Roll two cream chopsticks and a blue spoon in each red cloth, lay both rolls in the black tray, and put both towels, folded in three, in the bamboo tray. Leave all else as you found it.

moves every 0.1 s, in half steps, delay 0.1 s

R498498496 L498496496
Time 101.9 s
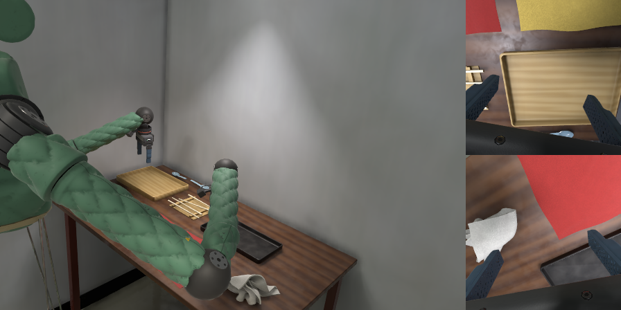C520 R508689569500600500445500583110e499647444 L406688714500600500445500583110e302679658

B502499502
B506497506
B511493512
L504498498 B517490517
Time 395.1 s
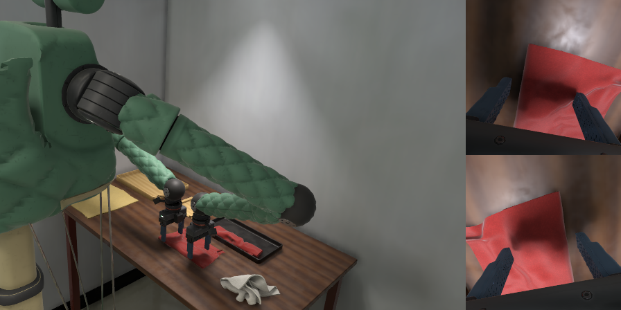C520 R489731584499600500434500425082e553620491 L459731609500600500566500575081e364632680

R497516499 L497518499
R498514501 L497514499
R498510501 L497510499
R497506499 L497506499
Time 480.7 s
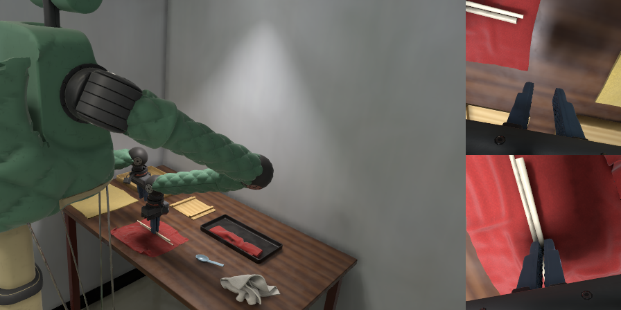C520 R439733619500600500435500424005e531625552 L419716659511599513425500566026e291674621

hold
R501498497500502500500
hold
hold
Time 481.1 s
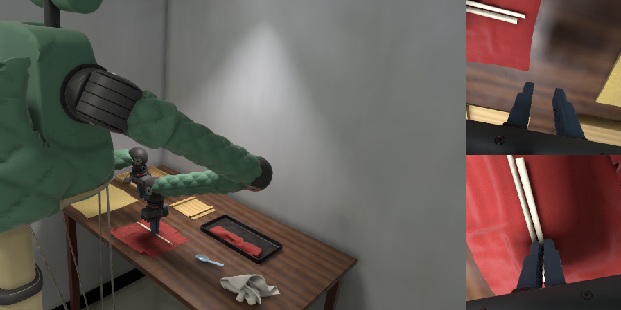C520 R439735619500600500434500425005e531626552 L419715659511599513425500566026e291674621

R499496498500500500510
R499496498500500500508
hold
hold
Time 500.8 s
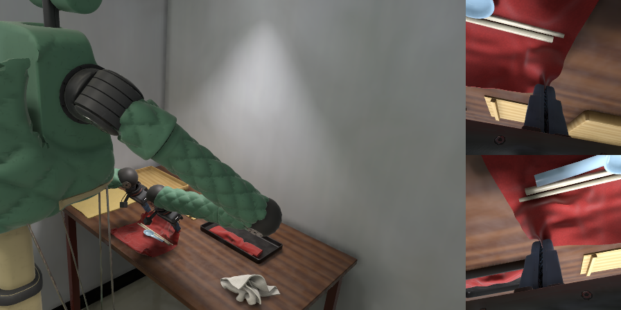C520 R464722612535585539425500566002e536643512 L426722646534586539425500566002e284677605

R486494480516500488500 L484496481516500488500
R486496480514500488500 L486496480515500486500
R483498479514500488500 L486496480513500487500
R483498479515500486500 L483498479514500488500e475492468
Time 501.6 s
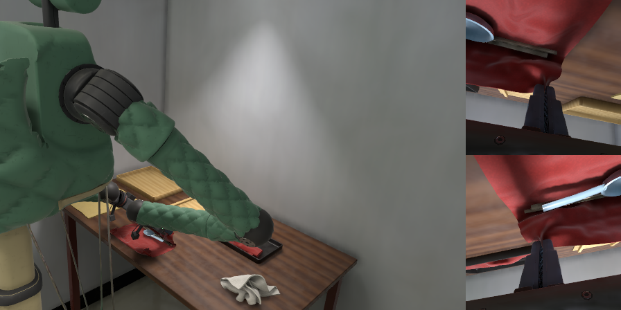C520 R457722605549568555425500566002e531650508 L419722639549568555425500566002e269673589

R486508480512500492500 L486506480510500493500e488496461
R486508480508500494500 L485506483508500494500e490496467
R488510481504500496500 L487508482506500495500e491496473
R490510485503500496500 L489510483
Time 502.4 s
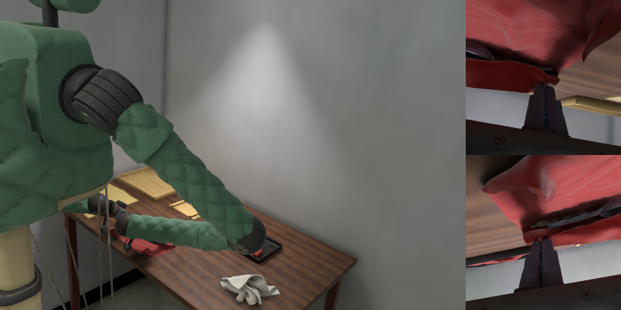C520 R453726599553559561425500566002e526656506 L414726633553559561425500566002e263671576

L499498498
hold
hold
R498498496e501498506 L497498495
R496500493e500498504 L495500494
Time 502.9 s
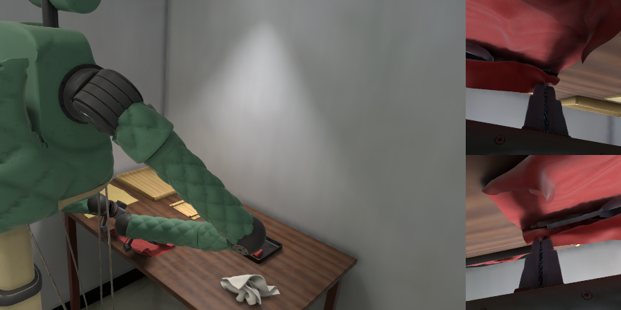C520 R452726599553559561425500566002e526656505 L414726633553559561425500566002e263671576

R496502491e498502501 L494500492
R494502487e497504499 L493502490
R492502488 L490504489
R493502490 L490502489
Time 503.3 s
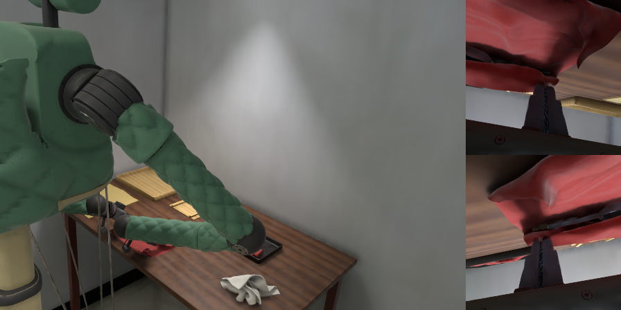C520 R451727597553559561425500566002e526656506 L413727632553559561425500566002e262670575

R493504490 L493502490
R493504490 L496502491
R494502492 L496502493
R496500493 L496500493
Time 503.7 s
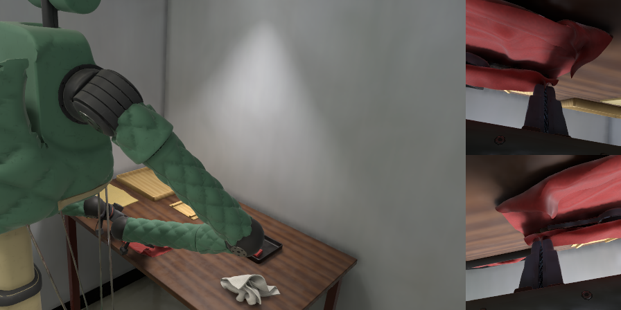C520 R450728596553559561425500566002e525657505 L411728630553559561425500566002e261670573

R498500496 L497500495
hold
hold
hold
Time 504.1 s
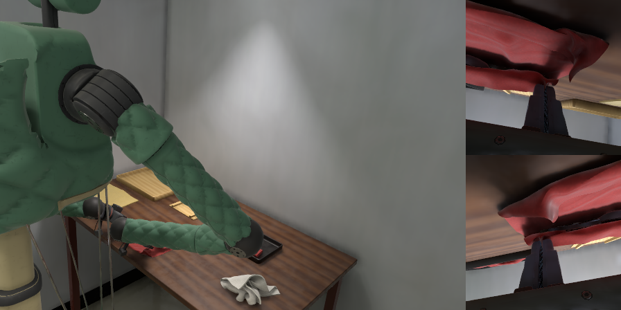C520 R449729595553559561425500566002e524658505 L410729629553559561425500566002e261669572

hold
R498498496500500500510 L499498498502500499510
R498498496500500500509 L498498496502500499509
R498498496
R498498496502500499509 L498498496500500500509
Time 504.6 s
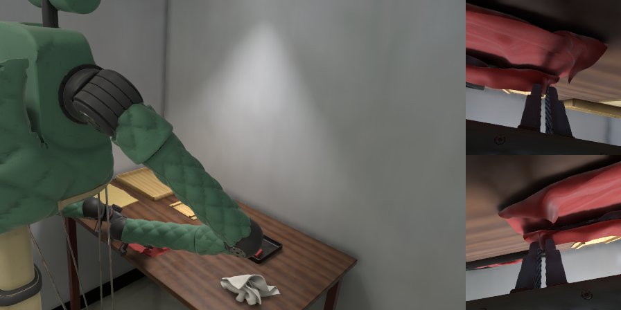C520 R449729595553559561425500566012e524658504 L410729629553559561425500566012e261669571

L498498496
R500500496 L498498496
hold
hold
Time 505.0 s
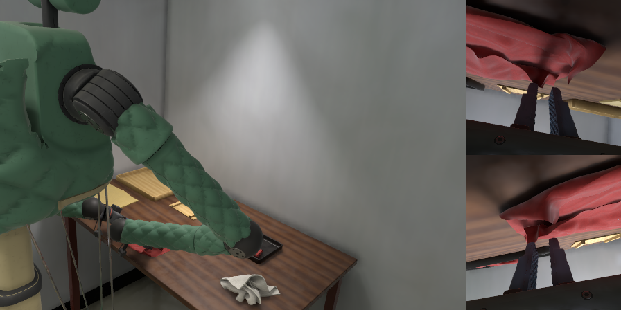C520 R449729594553559561425500566016e524658504 L410729629553559561425500566016e260669571

hold
hold
hold
R489486487498500501500e501498502 L491486487
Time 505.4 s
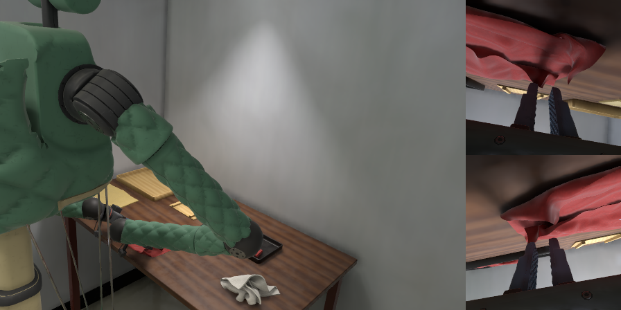C520 R449729594553559561425500566016e524658504 L410729629553559561425500566016e260669571

R480474477497500504503e502498499 L482474478496500502503
R477466471491500509500e505494493 L475468472489498510500
R477466471481500516505e511492490 L473466473481500516506
R480470477478500520500e510490493 L475470477478500518500
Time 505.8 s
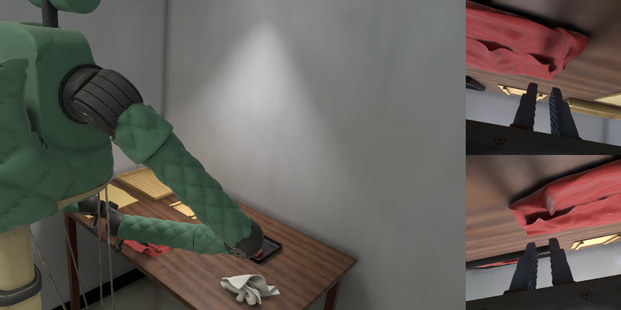C520 R445724590550565557425500566021e525658503 L406724624550565558424500565023e257666572

R482478482478500520500e511490495 L480478481478500520500
R486488485478502518500e510490497 L483488484477500520500
R488496486476500519504e508492498 L487496487477500520500
R489498487477500520500e510490497 L487498487477500520500
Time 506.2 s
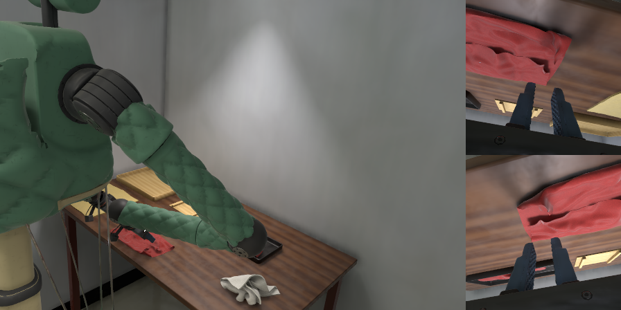C520 R441720586540580545425500566025e527656502 L401720621539580545424500566022e255664582

R490498489478500520500e510490497 L488498488477500520504
R493498490478500520500e509490500 L490498489478500520500
R494500492478500520500e512490501 L491498491478500520500
R495500494477500520500e511488504 L492500493477500520500
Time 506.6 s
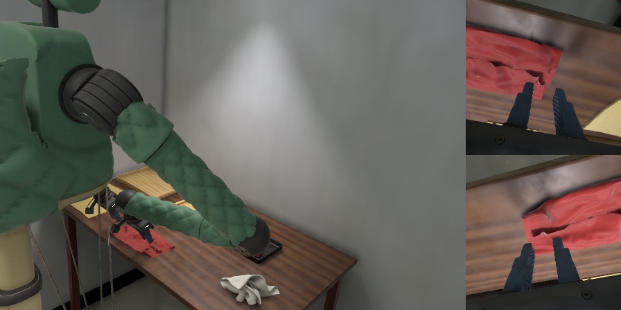C520 R439720585526592530425500566025e529654501 L399720619526591531425500566026e258665589

R497500495476500519500 L495500494477500520500
R497506495477500520500 L496506496477500520500
R497510495478500520500 L496510496476500519500
R497510495479500517500 L497510495479500517500
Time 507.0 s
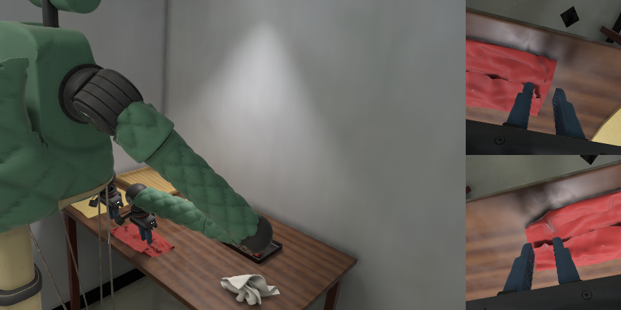C520 R438722584512598513425500566025e530652502 L397722618512598514425500566026e265669595

R498512496483500515500 L497510495483500515500
R499510498487500513500e505494506 L498508496487500513500
R498506496491500509500e506492508 L499506498489500510500
R499502498496500504500
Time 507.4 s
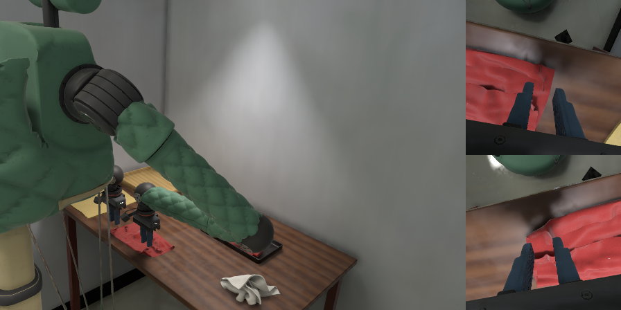C520 R438724584501600501425500566025e531652502 L397724618501600502425500566026e271672598

hold
hold
hold
R498504501 L499504498
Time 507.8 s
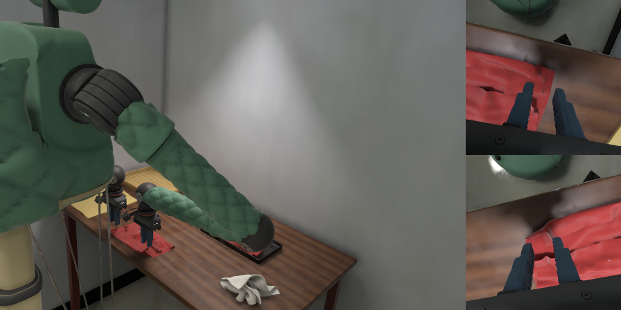C520 R438725584500600500425500566025e531651503 L397725618500600500425500566026e272673599

R497510504 L500510500
R495516507 L500516500
R495522507 L500522500
R497522504 L499524498
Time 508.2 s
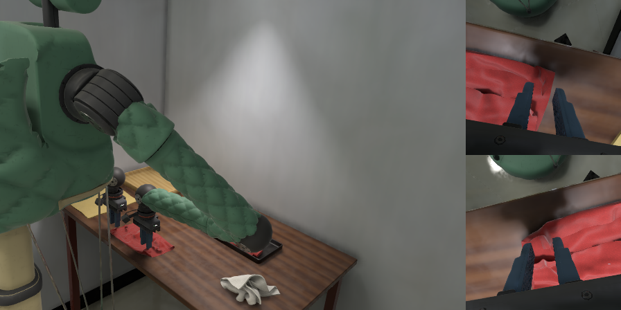C520 R437728585500600500425500566025e530652503 L397728618500600500425500566026e272673598

R500524500 L499524498
R499524498 L499522498
R498520496500500500500 L501518497
R500514496 L501514497
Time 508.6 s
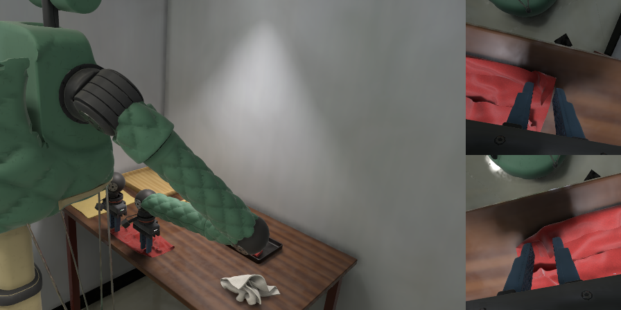C520 R436733586500600500425500566025e528654503 L397733618500600500425500566026e273673597

R501510497 L499510498
L499504498
R499500498
hold
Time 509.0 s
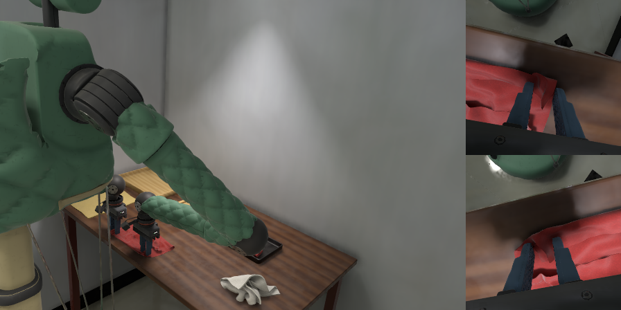C520 R436736586500600500425500566025e527655503 L397736618500600500425500566026e273673597

hold
R501498497500500500493 L501498497500500500493
R503498496
hold
R503498496500500500493 L503496496
L502496495500500500493
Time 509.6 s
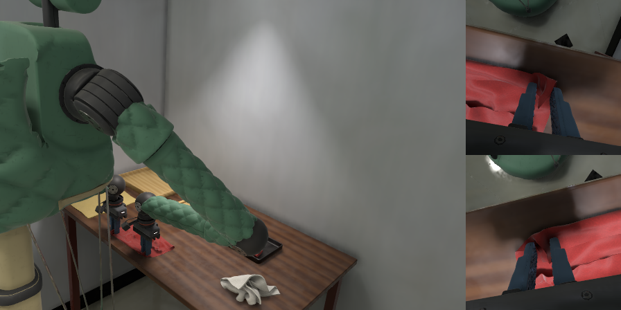C520 R437736585500600499425500566018e527655503 L397736618500600500425500566019e273673597

R501496497500500500495 L502498495
R501496497 L501498497501500502496
R501498497502500499497
L499498498500500500497
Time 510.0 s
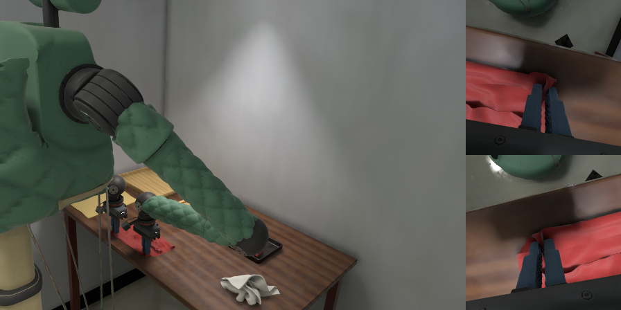C520 R437735585500600499425501566006e528655503 L397736618500600500425500566007e274674597

R498498496500500500500
hold
R501498497 L499498498
R501492497e507492505 L499492498500500500497
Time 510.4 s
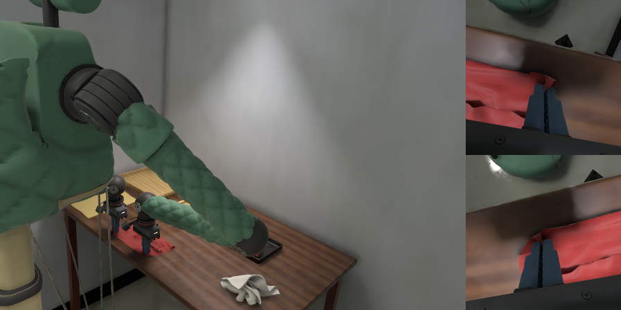C520 R437736585500600500425500566002e528655503 L397735618500600500425500566002e273674597

R501482497 L500484500
R502474495 L500476500
R504468494 L502468499503500501504
R504466496 L504464498
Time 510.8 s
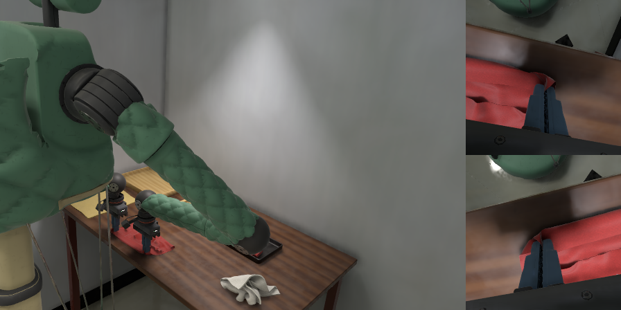C520 R437732585500600500425500566002e529654503 L398733618500600499425500566002e273674597

R504466496 L506464499
R507470496 L507470501
R508472498 L505472502e511502517
R508476498 L505476502500500500500
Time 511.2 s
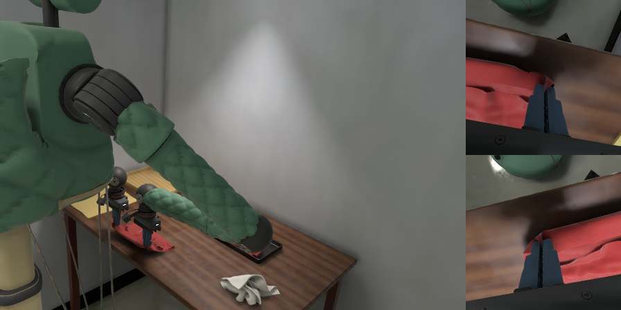C520 R438726584500600500425500566002e531652502 L399726618500600500425500566002e275674598

R505482497 L503482501
R503490496 L502490499
Re505494506
hold
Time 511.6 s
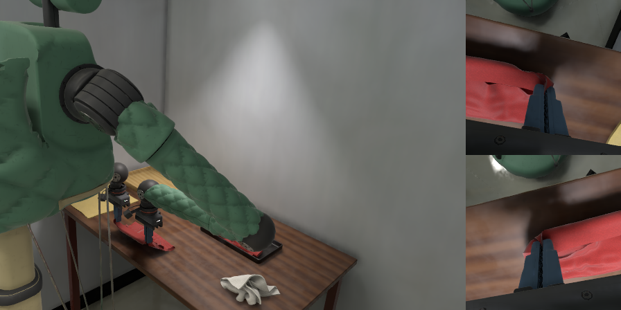C520 R439722585500600500425500566002e532650502 L400722619500600500425500566002e275674600

hold
hold
hold
hold
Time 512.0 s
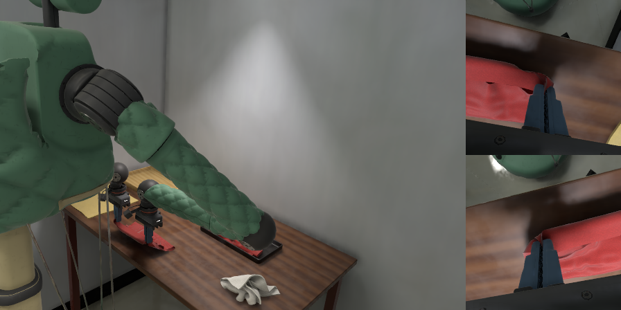C520 R439722585500600500425500566002e532650503 L400722619500600500425500566002e276674600

R505490502 L504490503
R510482506 L508482507
R515478513 L513478513
R520476517 L518476518
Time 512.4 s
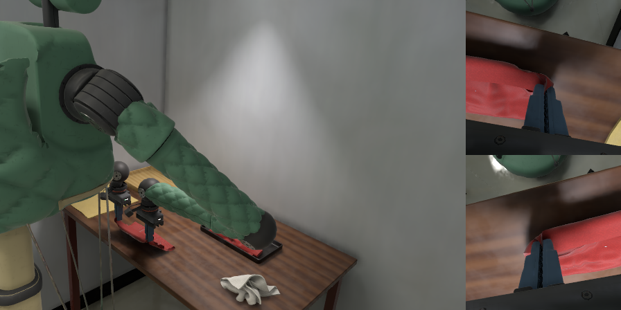C520 R440720586500600500425500566002e533649503 L401720619500600500425500566002e277674601

R523478520 L521476521
R525482523 L523480524
R524486526e512482516 L525486528
R524490526 L525490528
